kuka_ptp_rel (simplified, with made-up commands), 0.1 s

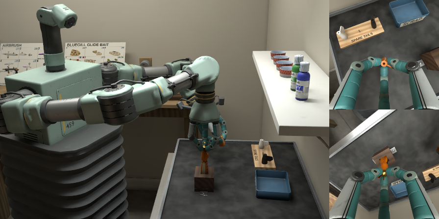R joints 100 -7 -85 62 -124 120 156, 521 107 143, 0 0 -100, 60 80 0, 8, tips 0 -12 146, 11 6 145, -10 6 146. L joints 79 64 -76 134 -156 102 -21, 493 286 87, 59 1 -81, 42 -86 29, 11, tips 0 15 146, 12 -7 146, -10 -6 145. Torso joints 413. Base. Camera 995 -869 667, -50 79 -35, 85 52 -3

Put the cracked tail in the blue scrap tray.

R: PTP_REL {A1 0.02, A2 0.02, A3 -0.04, A4 0.03, A5 0.07, A6 -0.05, A7 0.05}
R: GRIP(0.0)
L: GRIP(0.0)
